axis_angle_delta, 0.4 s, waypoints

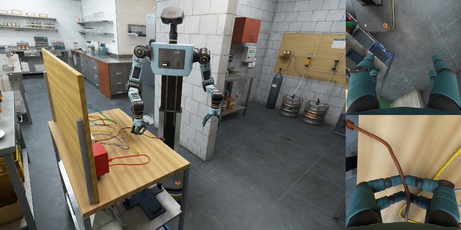R 395 -179 882, -1 2 -100, 88 -47 -2, 0, tips 19 -6 107, 19 8 107, -19 4 109, -19 -5 109. L 272 340 952, 0 0 -100, 0 100 0, 112, tips 19 66 131, 19 -66 131, -19 -66 131, -19 66 131. Base. Camera 1543 106 1540, -92 -5 -39, -7 100 5

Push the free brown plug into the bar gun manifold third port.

right position: 0.3 -0.1 -2.9; rotation: -0.09 -0.18 -0.98 3.6; thumb: 0.0 1.4 -1.2; index: 0.0 -2.0 -1.9; middle: 0.0 -2.1 -2.3; ring: 0.0 2.0 -2.2
left position: 0.0 0.0 0.0; thumb: 0.0 0.0 0.0; ring: 0.0 0.0 0.0
base: 0.0 0.0 0.0
